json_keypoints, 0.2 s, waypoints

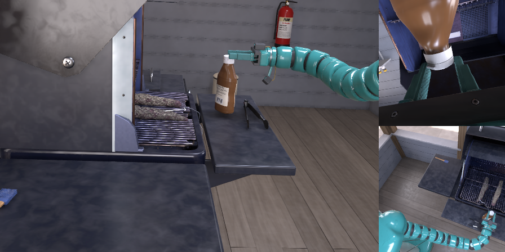R 516 -801 224, 100 -4 0, 4 100 0, 39. Camera 775 859 543, -7 -94 -33, -100 6 6
{"arm": {"points": [396.4, -795.5, 224.0, 515.0, -830.2, 224.5, 517.6, -771.3, 224.4]}}

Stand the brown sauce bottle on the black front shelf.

{"arm": {"points": [399.0, -798.3, 213.1, 518.2, -826.5, 213.2, 519.7, -777.4, 213.2]}}
